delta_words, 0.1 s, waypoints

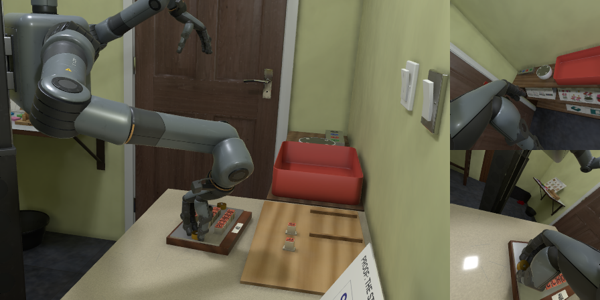R -44 468 991, 0 100 -1, -59 1 81, 18, tips 16 29 123, 25 63 124, 6 64 124, -13 40 63. L -105 92 1685, 0 100 0, -84 0 -55, 96, tips 17 13 122, 29 -106 123, 6 -107 125, -18 -107 121. Camera 506, 1 26 97, 100 -5 0

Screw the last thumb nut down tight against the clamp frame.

R right 0 cw 25 close 15t501510498i499494499m500494498r500500498 L right 1 down 1
